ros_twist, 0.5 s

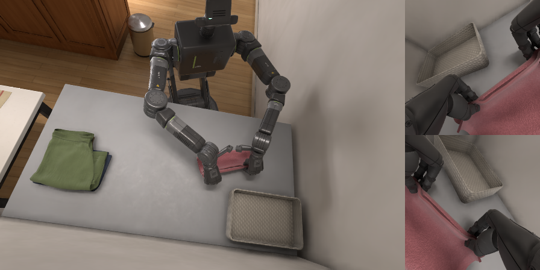R 686 -101 61, -18 2 -98, 97 18 -17, 5, tips 17 32 125, 22 52 126, 4 52 127, -13 47 122, -28 49 110. L 690 80 60, -17 -2 -98, -98 9 17, 5, tips 16 -33 125, 21 -53 127, 4 -52 126, -13 -48 122, -28 -49 109. Base. Camera 813 -310 1039, -33 20 -92, 25 96 12

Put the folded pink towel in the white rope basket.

right_twist: {linear: {x: -0.040, y: 0.001, z: 0.091}, angular: {x: 0.02, y: -0.15, z: 0.00}}
right_gripper: {position: 0.000}
right_thumb: {thumb_x: 0.000, thumb_y: 0.000, thumb_z: 0.000}
right_index: {index_x: 0.000, index_y: 0.000, index_z: 0.000}
right_middle: {middle_x: 0.001, middle_y: -0.002, middle_z: -0.001}
right_ring: {ring_x: 0.000, ring_y: 0.000, ring_z: 0.000}
right_little: {little_x: 0.000, little_y: 0.000, little_z: 0.000}
left_twist: {linear: {x: -0.040, y: 0.001, z: 0.094}, angular: {x: -0.02, y: -0.15, z: 0.00}}
left_gripper: {position: 0.000}
left_thumb: {thumb_x: 0.000, thumb_y: 0.000, thumb_z: 0.000}
left_index: {index_x: 0.000, index_y: 0.000, index_z: 0.000}
left_middle: {middle_x: 0.000, middle_y: 0.000, middle_z: 0.000}
left_ring: {ring_x: 0.000, ring_y: 0.000, ring_z: 0.000}
left_little: {little_x: 0.000, little_y: 0.000, little_z: 0.000}
cmd_vel: {linear: {x: 0.000, y: 0.000}, angular: {z: 0.000}}
